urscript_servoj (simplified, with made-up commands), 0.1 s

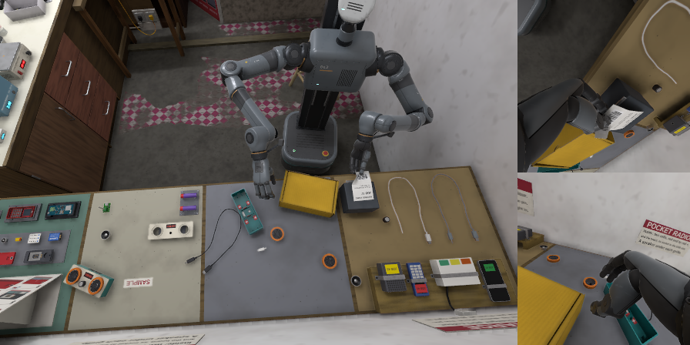R joints 60 81 -56 106 61 -38 66, 700 -249 151, 29 37 -88, 96 -10 28, 51, tips 17 13 123, 27 81 125, 6 81 124, -16 81 121. L joints 35 49 -23 125 -145 88 46, 572 125 104, 99 -9 -9, 10 1 100, 0, tips 17 -40 123, 24 -51 125, 6 -53 124, -13 -48 121. Torso joints 524. Base. Camera 1001 -238 1097, -36 -7 -93, -11 99 -3
right: servoj([1.0471, 1.4142, -0.9756, 1.8567, 1.0686, -0.6669, 1.1433])
right: rq_move(119)
right: set_thumb([0.017, 0.013, 0.123])
right: set_index([0.027, 0.081, 0.125])
right: set_middle([0.006, 0.081, 0.124])
right: set_ring([-0.016, 0.081, 0.121])
left: servoj([0.6148, 0.8468, -0.3940, 2.1856, -2.5357, 1.5404, 0.8076])
left: rq_move(255)
left: set_thumb([0.017, -0.040, 0.123])
left: set_index([0.024, -0.051, 0.125])
left: set_middle([0.006, -0.053, 0.124])
left: set_ring([-0.013, -0.048, 0.121])
set_torso([0.524])
set_base([0.000, 0.000, 0.0000])

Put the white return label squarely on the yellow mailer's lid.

right: servoj([1.0467, 1.4141, -0.9759, 1.8567, 1.0674, -0.6666, 1.1434])
right: rq_move(118)
right: set_index([0.026, 0.080, 0.125])
right: set_middle([0.006, 0.080, 0.124])
right: set_ring([-0.016, 0.082, 0.121])
left: servoj([0.6468, 0.8488, -0.3702, 2.1930, -2.5013, 1.5837, 0.8056])
left: set_thumb([0.019, -0.054, 0.118])
left: set_index([0.023, -0.042, 0.121])
left: set_middle([0.006, -0.049, 0.122])
left: set_ring([-0.012, -0.047, 0.121])
set_base([0.000, 0.000, 0.0004])
